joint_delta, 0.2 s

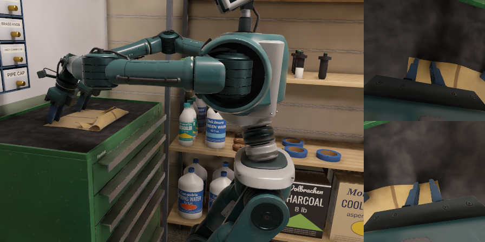R joints 103 25 -116 73 -92 58 -129, 645 -163 976, 42 -1 -91, 0 -100 1, 26. L joints 89 7 -92 59 70 -72 54, 648 21 976, 43 -1 -90, -3 -100 -1, 29. Torso joints 407. Base. Camera 25 948 1265, 18 -95 -26, -98 -19 3

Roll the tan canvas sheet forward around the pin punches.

R501500500506503506503490 L500500499507500494505490 B500500500
